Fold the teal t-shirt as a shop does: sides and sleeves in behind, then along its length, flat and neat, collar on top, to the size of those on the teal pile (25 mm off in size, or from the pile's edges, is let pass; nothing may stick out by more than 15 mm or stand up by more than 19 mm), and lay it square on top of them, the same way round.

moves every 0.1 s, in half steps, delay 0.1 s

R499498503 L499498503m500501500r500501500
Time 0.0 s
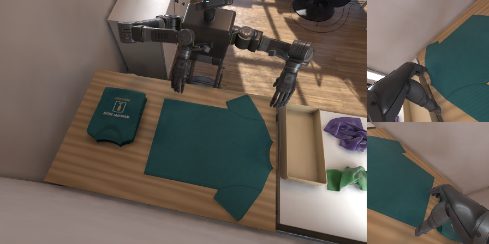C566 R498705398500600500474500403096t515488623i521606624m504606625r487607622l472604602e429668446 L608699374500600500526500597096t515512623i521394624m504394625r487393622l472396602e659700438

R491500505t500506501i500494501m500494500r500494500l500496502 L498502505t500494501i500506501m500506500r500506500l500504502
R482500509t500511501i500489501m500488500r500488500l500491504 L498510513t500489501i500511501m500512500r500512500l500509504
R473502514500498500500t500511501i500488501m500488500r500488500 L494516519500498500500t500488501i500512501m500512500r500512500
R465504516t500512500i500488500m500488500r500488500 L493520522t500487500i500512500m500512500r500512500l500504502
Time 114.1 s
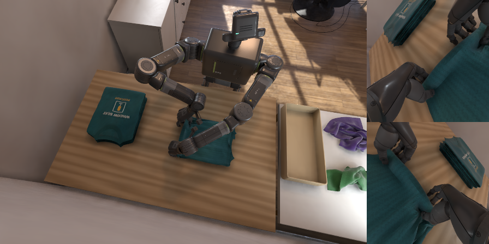C566 R502763363519598501403519485031t515529625i520594624m504556627r487549622l472558610e452682397 L492764321520598491589478460015t515471625i521439626m504444626r488450622l472450609e568708352

Rt500507499i501496501m500492499l500494500 Li500506500m500507499
Rt500502499i501496501m500497499r500501500 Li500506500m500507499r500502500
Rt501516495i501488501m501494496r500517500l500513500 Li500506500m500507499
Rt502529488i500480500m501490494 Li500507499m500501498
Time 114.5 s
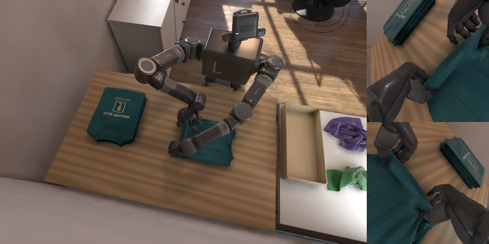C566 R502763363519598501403519485028t516531625i520594624m504554627r487552622l472555610e452682396 L492764321520598491589478460013t515474625i521444626m503449627r487452622l472452609e568708352

Rt504538482i500474500m501487493 Li500508499
Rt503532484l501504499 Li500508498
Ri500484499m502483492r501499500l501499499 Lt501488498i500506498m501504499
Rt501523488i500492499m502480492r501497500l500497500 Lt502474492i499512494m501508497
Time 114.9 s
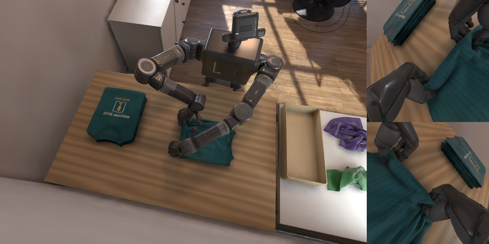C566 R503763363520598502403520484003t519547620i520572625m503557627r487565622l472566609e452682396 L492764321520598491589478460012t515474625i521447626m504448625r487452622l472452609e568708352

R503510505t500524488r500496500l500497500 Lt504462485i498519491m501511496
Lt504460482i498521490m501511494
Rt498526486i499494498m497480491r500498500l500497500
Rr500498500 Lt504462483i498522490m501512494
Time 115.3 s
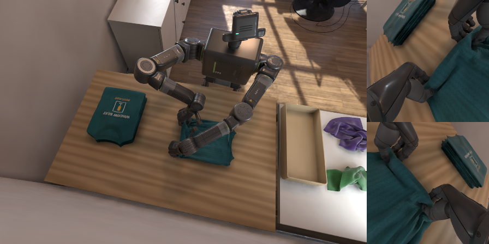C566 R503763364522598502404522484002t522547621i521570625m508557628r487561622l472563609e451683397 L492764321520598491589478460006t516469624i521447626m505449626r487452622l472452609e568708352

Rt498526486i500493498
Rm500479490 Li498522490
Rl500499500 Lt503462482i498523490m497513494
Ri500492498r500499500 Lt503461482
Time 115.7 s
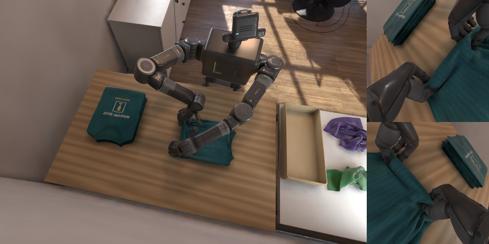C566 R503763363522598502404522484000t521548621i520571624m503556629r487559622l472561609e451683397 L492764321520598491589478460006t516469624i522447626m506449626r487452622l472452609e568708352

Rt499526485 Li497523489m499514493
Rl500499500 Lt505459481i498524488
hold
hold
Ri501491498r500499500 Lt504459481
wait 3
